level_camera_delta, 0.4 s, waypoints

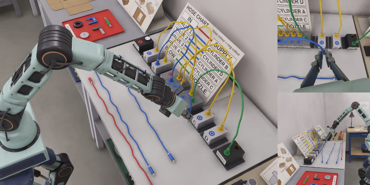R 195 995 728, 50 84 22, 64 -19 -75, 12. Base. Camera 1121, 0 76 65, 100 0 0

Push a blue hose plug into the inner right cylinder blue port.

R530514524527519491488 B500500500
